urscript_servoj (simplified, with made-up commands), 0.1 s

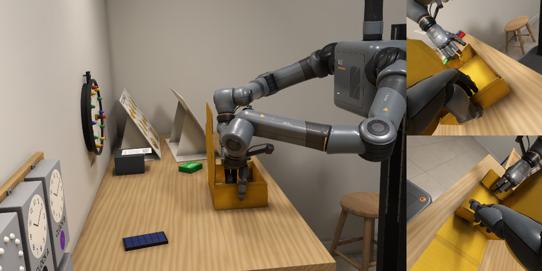R joints 54 46 -59 105 76 -73 -24, 529 -64 870, 1 -29 -96, 7 95 -29, 0, tips 66 95 79, 27 81 105, 6 85 111, -16 79 106. L joints 33 46 -29 92 87 -83 -62, 555 201 847, 1 4 -100, 6 100 4, 33, tips 17 -24 123, 26 -73 124, 6 -74 124, -13 -40 63. Torso joints 643. Base. Camera 812 1452 1331, -12 -97 -23, -99 13 -5
right: servoj([0.9404, 0.8071, -1.0328, 1.8294, 1.3191, -1.2662, -0.4105])
right: rq_move(255)
right: set_thumb([0.066, 0.095, 0.079])
right: set_index([0.027, 0.081, 0.105])
right: set_middle([0.006, 0.085, 0.111])
right: set_ring([-0.016, 0.079, 0.106])
left: servoj([0.5794, 0.8111, -0.5012, 1.6023, 1.5128, -1.4496, -1.0819])
left: rq_move(166)
left: set_thumb([0.017, -0.024, 0.123])
left: set_index([0.026, -0.073, 0.124])
left: set_middle([0.006, -0.074, 0.124])
left: set_ring([-0.013, -0.040, 0.063])
set_torso([0.643])
set_base([0.000, 0.000, 0.0000])

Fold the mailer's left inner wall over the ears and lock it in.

right: servoj([0.9493, 0.7818, -1.0632, 1.7822, 1.3195, -1.2926, -0.4160])
right: set_index([0.027, 0.083, 0.106])
right: set_ring([-0.016, 0.084, 0.108])
left: servoj([0.6222, 0.8002, -0.5983, 1.6091, 1.3855, -1.4539, -1.0127])
left: rq_move(182)
left: set_thumb([0.017, -0.027, 0.123])
left: set_index([0.026, -0.070, 0.124])
left: set_middle([0.006, -0.073, 0.124])
set_torso([0.642])
set_base([0.000, 0.000, 0.0002])
